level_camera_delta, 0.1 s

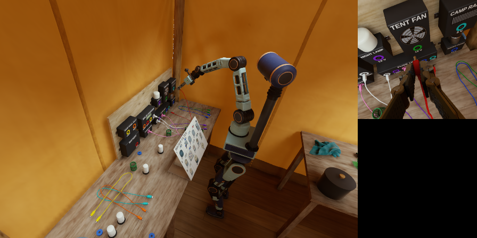R 43 816 1519, -56 76 33, 50 -1 87, 12. Base. Camera 1184, 3 61 79, 100 -5 0

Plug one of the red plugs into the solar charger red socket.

R512441513506497511488 B500500500
